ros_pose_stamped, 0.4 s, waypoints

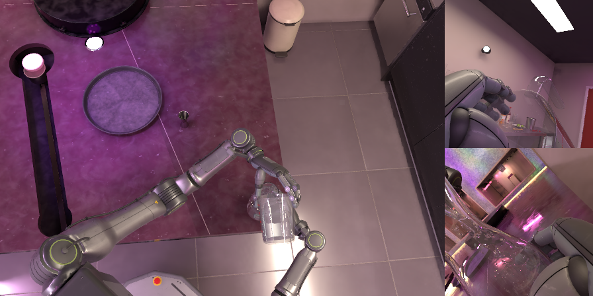R 668 -28 96, -49 85 -18, 87 50 0, 87, tips 18 3 148, 25 107 149, 5 108 149, -15 110 144, -33 110 129. L 632 -76 324, -68 -67 -30, -38 67 -63, 114, tips 17 13 147, 24 -132 144, 4 -122 150, -15 -119 145, -33 -116 126. Camera 271 -93 1479, 32 21 -92, 64 -76 5
right_pose: {position: {x: 0.6682, y: -0.0284, z: 0.0965}, orientation: {x: -0.382, y: -0.665, z: -0.322, w: 0.555}}
right_gripper: {position: 0.0872}
right_thumb: {thumb_x: 0.0184, thumb_y: 0.0028, thumb_z: 0.1480}
right_index: {index_x: 0.0248, index_y: 0.1072, index_z: 0.1494}
right_middle: {middle_x: 0.0049, middle_y: 0.1083, middle_z: 0.1493}
right_ring: {ring_x: -0.0146, ring_y: 0.1096, ring_z: 0.1445}
right_little: {little_x: -0.0326, little_y: 0.1098, little_z: 0.1287}
left_pose: {position: {x: 0.6317, y: -0.0763, z: 0.3238}, orientation: {x: 0.022, y: -0.806, z: 0.405, w: 0.430}}
left_gripper: {position: 0.1142}
left_thumb: {thumb_x: 0.0169, thumb_y: 0.0127, thumb_z: 0.1468}
left_index: {index_x: 0.0243, index_y: -0.1324, index_z: 0.1440}
left_middle: {middle_x: 0.0038, middle_y: -0.1223, middle_z: 0.1497}
left_ring: {ring_x: -0.0147, ring_y: -0.1189, ring_z: 0.1449}
left_little: {little_x: -0.0328, little_y: -0.1164, little_z: 0.1258}

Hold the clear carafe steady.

right_pose: {position: {x: 0.6680, y: -0.0281, z: 0.0963}, orientation: {x: -0.383, y: -0.663, z: -0.321, w: 0.557}}
right_gripper: {position: 0.0722}
right_thumb: {thumb_x: 0.0174, thumb_y: 0.0210, thumb_z: 0.1483}
right_index: {index_x: 0.0251, index_y: 0.1002, index_z: 0.1496}
right_middle: {middle_x: 0.0049, middle_y: 0.1067, middle_z: 0.1492}
right_ring: {ring_x: -0.0145, ring_y: 0.1069, ring_z: 0.1446}
right_little: {little_x: -0.0327, little_y: 0.1080, little_z: 0.1296}
left_pose: {position: {x: 0.6328, y: -0.0748, z: 0.3257}, orientation: {x: 0.021, y: -0.795, z: 0.416, w: 0.441}}
left_gripper: {position: 0.1068}
left_thumb: {thumb_x: 0.0185, thumb_y: -0.0231, thumb_z: 0.1515}
left_index: {index_x: 0.0216, index_y: -0.1110, index_z: 0.1501}
left_middle: {middle_x: 0.0075, middle_y: -0.1055, middle_z: 0.1504}
left_ring: {ring_x: -0.0147, ring_y: -0.1187, ring_z: 0.1449}
left_little: {little_x: -0.0331, little_y: -0.1182, little_z: 0.1254}
